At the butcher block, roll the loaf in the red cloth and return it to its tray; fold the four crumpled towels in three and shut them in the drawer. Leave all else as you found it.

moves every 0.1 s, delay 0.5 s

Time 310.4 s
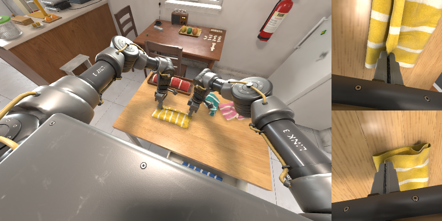C558 R540664344480595477466471410002e568568305 L490664360487594469465466413003e458562353

R500500500500500500500
hold
R501501499503500498500 L500500501503500499500
R501502500507500496500 L500501501509500497500
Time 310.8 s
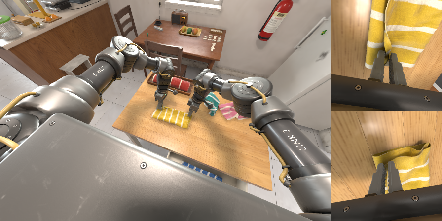C558 R540664344480595477466471410008e568568305 L490664360487594469465466413011e458562353

R501502501511500494500 L500501501514500495500
R500501501513501493500 L500502499516500493500
R499501500513501493500 L500502499516500493500
R500501500513501493500 L501502500516500493500
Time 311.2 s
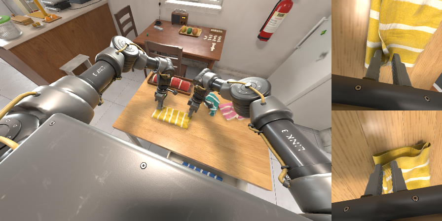C558 R541664344480595477466471411017e567568305 L490664359487594469465466413021e458562353

R501502502512500494500 L502501503514500494500
R501501505510500495500 L503501505511500495500
R503501507508500496500 L504501508509500497500
R503500510507500496500 L505501511508500497500
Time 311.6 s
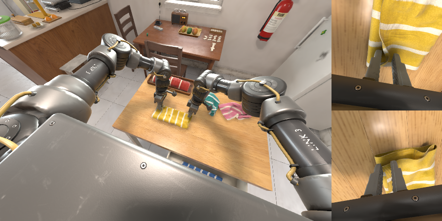C558 R541665344486598489464484408017e576566304 L490665360493598483463482409021e449560355

R505500512505500497500 L505501515506500498500
R505499513503500498500 L506500518503500499497
R506499513 L507499518501500499509
R506498513 L507498517
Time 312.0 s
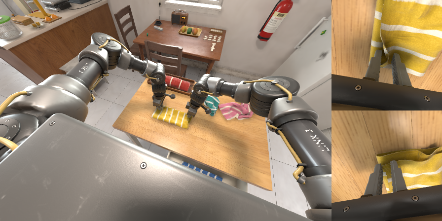C558 R541665345495600505463502407017e581566303 L491665361501600502463502407021e441560355

R505496509500498500504 L505496512500497500506
R502493505499493500500e496489502 L503492507499493500500
R500489501499489499505e497486503 L501488503498489500503
R499485500499487499500 L500485501498487499500
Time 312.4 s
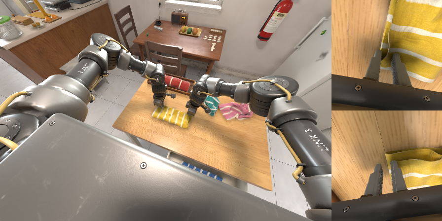C558 R543665349499599512463510408017e580565304 L493666366503599510463510408021e442560355

R499486499498487499505 L499486500498487500503e500491501
R500488500498487499500 L500487501498487500500e501491501
R500493500499485499500 L500492500498486500503
R501496499499482500500 L499496499498482499500
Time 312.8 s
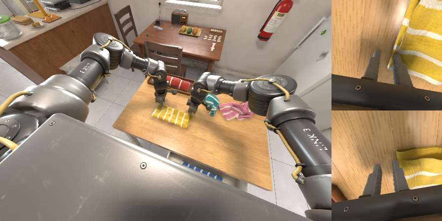C558 R544664353499599511466510407021e579564304 L495665371503599510466510406024e444559355

R500499498500480500505 L499499498498480499503
R498500496500479499500 L498500497498478499500
R497500495500478499503 L498500496498478499503
R498500494500478499500 L497500495498478499500
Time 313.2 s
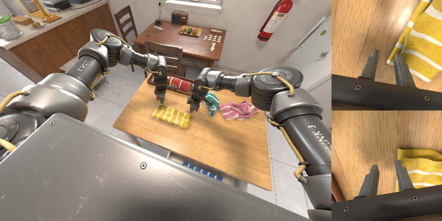C558 R544659353498600509483509402031e578559305 L495659372503600507483508402030e444556355

R497500493500478499503 L496501493498479500503
R497500492499479499500 L496501492498479500500
R496500491499479499503e500498500 L496500491498479499503
R495501490500479499500e501498500 L496500491499478499500
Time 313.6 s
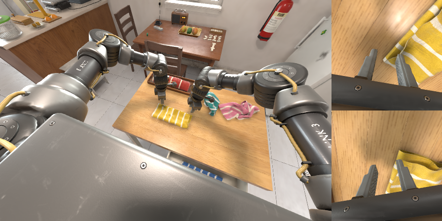C558 R544658352497600508508508401036e578556305 L494658371502600505509505401036e442557355

R495501488500478499503e501496500 L495501490498478499503
R495501487500478499500e502496499 L495501488498478499500
R495501486499478499503e502499499 L493502488498479499503
R494502485499479499500e501500500 L494502486498479499500
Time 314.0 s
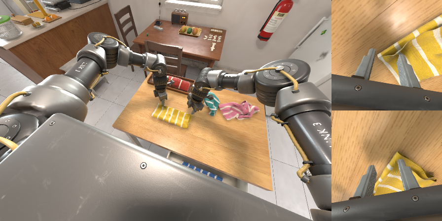C558 R543658350496600506537507407042e578554305 L493658369501600503537502407042e440559355

R494502485500478499503e502498499 L493502486498478500500
R493502484500478499500e502502500 L493502485498478500500
R493503483500478500500 L492502484498479499505
R493504482499479500500 L492503483498479499500
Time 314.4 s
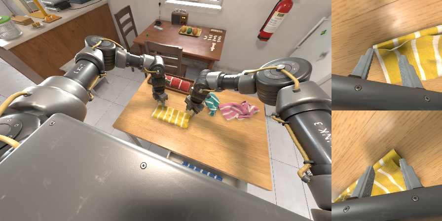C558 R541659345496600505565507424051e579553305 L491659364502600501565499424051e436562354

R494502486500483499500 L493503486499482499500
R496501492500491499500 L497502492499490500500
R499500497500497500503
hold
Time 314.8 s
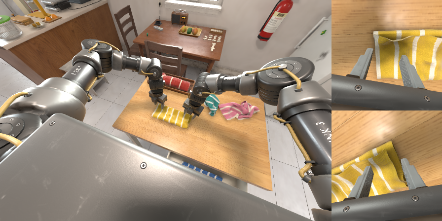C558 R538660339496600503584505446054e580554305 L488660359503600499584497446056e431565354

hold
hold
hold
hold
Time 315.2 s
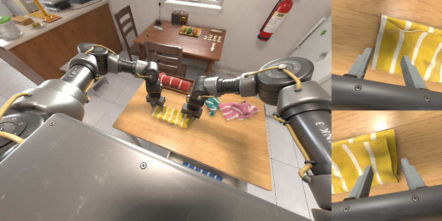C558 R536660335496600502593504463054e579553305 L486661355504600498593496463056e429566353

R499506500 L500505500
R500511501e498512500 L501511500
R499514501e499517499 L501514500
R499512501e500518499 L501513500
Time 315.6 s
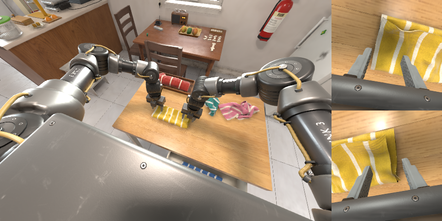C558 R536661334496600502593505463057e579553305 L486661354504600498593496463056e428566353

R499512500 L500511499
R499510500 L501509499
R500508500 L501508500
R500506500 L501506500
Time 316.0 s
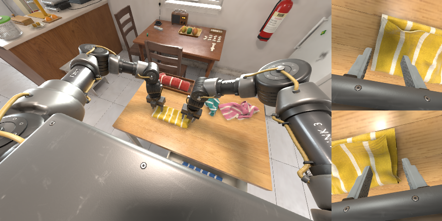C558 R536663335496600502593505463057e579555305 L486663355504600498593496463056e429568353

R500504500 L500504500
R500503500 L500502500
hold
R499501500500500500491 L500501500500500500492
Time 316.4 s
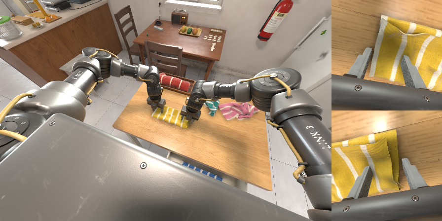C558 R536667335496600502593505463057e579560305 L486667354504600498593496463056e430570352

R498501501500500501500 L501501500500500499500
R497501501500500502483 L502501499500500498485
R496501502501500502500 L503501499499500498500
R497501501501500502491 L503501499499500498490
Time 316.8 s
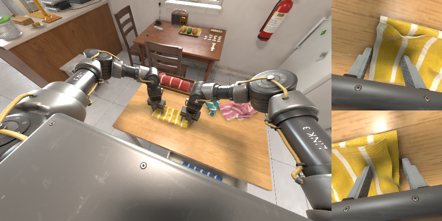C558 R536669335496600502593505463057e578562305 L487669355504600498593496463056e430572352

R496501502501500503500 L504501498499500498500
R498501501501500503492 L504501498499500498492
R497501502 L504501498499500497500
R497501501501500502492 L503501499499500497492
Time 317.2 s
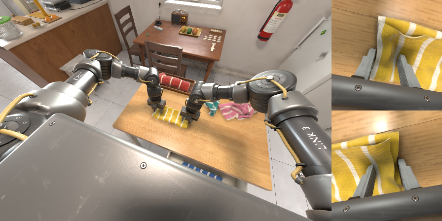C558 R535669335495600502593505463040e578562305 L487669355505600498593495463041e430572352

R496501502501500502500 L503501499499500497500
R498501501501500502493 L502501499499500498492
R498502501501500503500 L503501499499500498500
R499502501501500503495 L502502499499500498495
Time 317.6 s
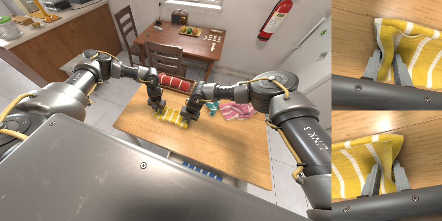C558 R534669336492600503592509463024e579562304 L488669354507600497592492463024e429572352

R498502501501500502495 L503502499499500498495
R498504501501500502500 L502502500499500498500
R498502501
L502502500
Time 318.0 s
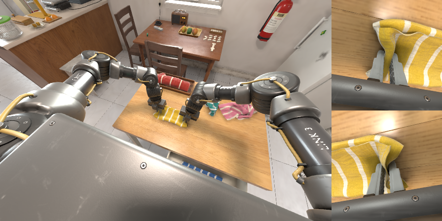C558 R533669336489599505592512463010e580563304 L490669354511599496592488463011e428573352

R500502501500500500490
hold
L501502500
L501502500500500500490
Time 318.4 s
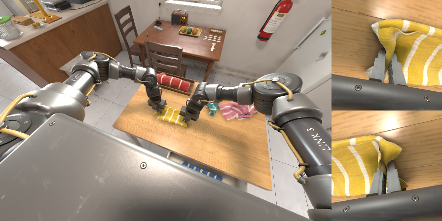C558 R532669337486599506592515463005e582563304 L490669353513599495592486463008e427573351

hold
hold
hold
hold
hold
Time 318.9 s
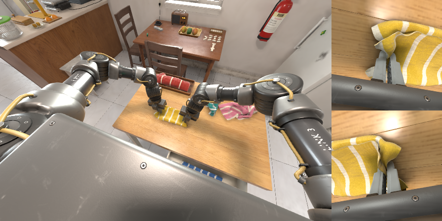C558 R532669337485599506592516463005e583563304 L490669353514599495592485463005e426573352

R500500500 L500499500499500499500
R500497500500500501500 L500497500499500498500
R500494500500500502500 L500494500499500498500
R500491500501500502500 L500492499
R501490499501500502500 L500490499500500498500
R501490499501500502500 L500489499499500498500
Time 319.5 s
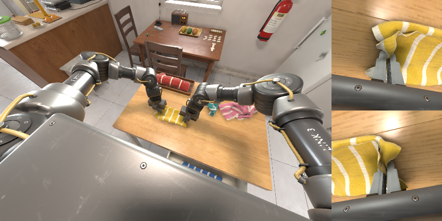C558 R532669337485599506592516463005e583563304 L491669353514599495592485463004e426573351

R501489499501500502500 L500489500499500498500
R500489499501499502500 L500489500499500498500
R501488500501500503500 L501488500499500498500
R501487499501500503500 L501487500499500498500
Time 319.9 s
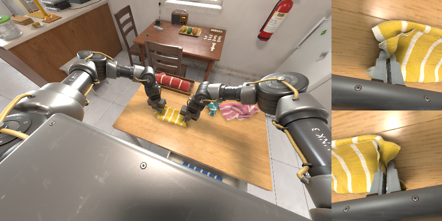C558 R532666336483598507591518463005e585562303 L490666353517598493591482463004e424572351

R501486499501500503500 L501486499499500497500
R501485499501499503500 L501485499499500497500e491490500
R501484500501500503500 L501484499499500497500e492490500
R501483500501500503500 L501483500499500497500e495489501
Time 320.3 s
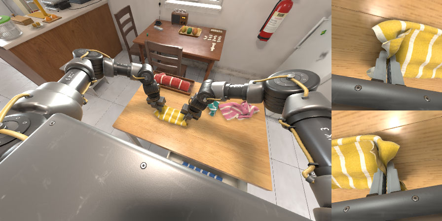C558 R532662336480598508591521464005e589559302 L490662353520598492591479464004e421570351

R502482499501500503500 L501483499498500497500
R502482498501500503500 L502482499498500497500
R502481499501500503500e511486496 L502481499499500497500
R502481499501500503500e510485497 L502481499499500497500
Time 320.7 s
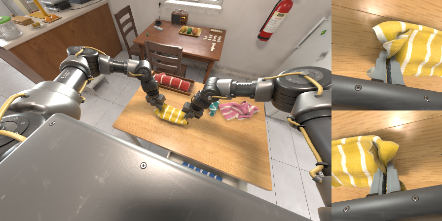C558 R532657336477597509590525464005e592557302 L491657353523597491590475464004e419568351

R501487499 L501487499
L500494500
hold
hold
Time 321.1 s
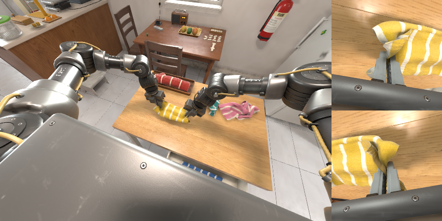C558 R533649336473596511589529464004e597551300 L491649352527596489589471465004e416563351

hold
hold
hold
B496500500
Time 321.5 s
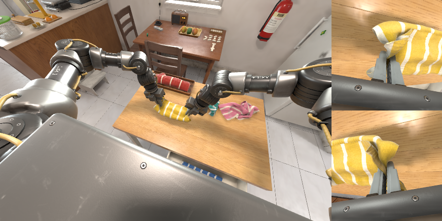C558 R533646336472595512588531465004e599549299 L492646352529595489588469465004e415561351

B486500500
B470500500
B456500500
B446500500
B442500500
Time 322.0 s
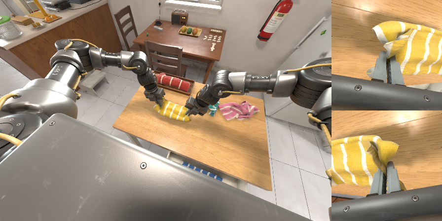C558 R533646336472595511588531465004e599549299 L492646352529595489588469465004e415561351

B442500500
B448500500
B458500500
B473500500
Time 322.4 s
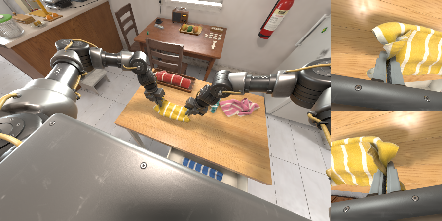C558 R533647334471595511588531464004e598549296 L491647351528595488589469465004e413561348

B489500500
hold
hold
hold
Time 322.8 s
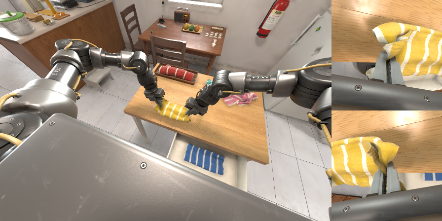C557 R533645336472595512588531465004e599549301 L492646353529595489588469465004e415561353

hold
hold
hold
hold
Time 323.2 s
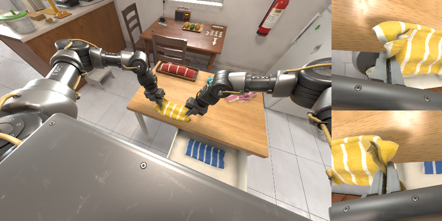C557 R533646336472595512588531465004e599549300 L492646353529595489588469465004e415561352

hold
hold
hold
R512499488 L512499488
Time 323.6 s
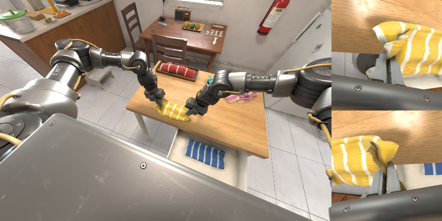C558 R533646336472595511588531465004e599549300 L492646352529595489588469465004e415561351

R524500478501500500500 L524500478501500499500
R534500472 L533500471
R534500471501500500500 L534499471502500500500
R532500471501500500500 L532499471
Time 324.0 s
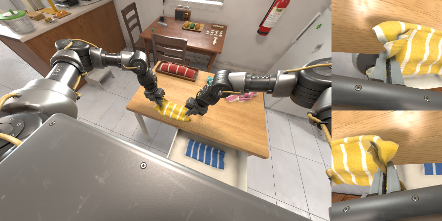C558 R533646335472595511588531465004e599549299 L492646352529595488588469465004e414561351

R529500471501500499500e530496480 L530500471501500499500
R528500472501500499500e529496479 L528501472
R528500473501500499500e528496478 L528500473501500499500
R528501473501500500500e529500476 L527500473
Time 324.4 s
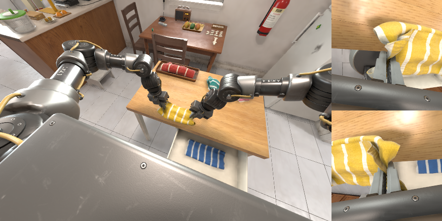C558 R542646328472595513588531465004e611548293 L500646344529595489588469465004e423564353

R527501473501500500500e527500476 L527500473502500499500
R526501472501500500500e526501476 L525501473
R524501473e525500473 L524501473
R523502472502501499500 L523501472502500499500
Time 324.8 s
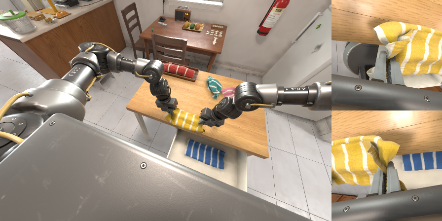C558 R552646318473595514589530465004e619547288 L511646335530595491588469464004e432566354

R524504471503501499500 L524503471503499499500
R525506469503501499500 L524506469504499498500
R525508468503500499500e528517459 L525508468
R524510468503500499500e525520456 L523510468503500499500
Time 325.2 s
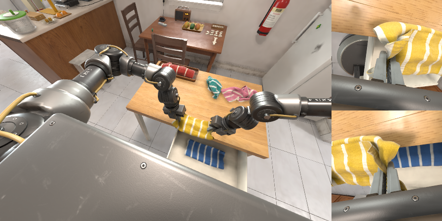C558 R563646307473595516589531466004e632547276 L522647323530595493588469464004e448568353

R522512469504500498500 L522511469504500499500
R520513472504501498500 L520513472504499498500e537510484
R518514475504501499500 L517514476503499498500
R514514482503501499500e512519464 L514514482503499498500
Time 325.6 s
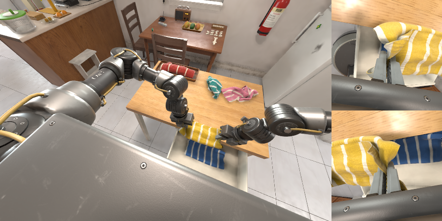C558 R573648295474595519589531466004e642550262 L531648312532595497588469463004e463572350

R511516488503500499500e508522468 L510515487503500499500
R507517494503500499500e504519478 L507517494503500499500
R505519497e502517484 L505518498502500499500
R504521499502501499500 L504521500502499499500
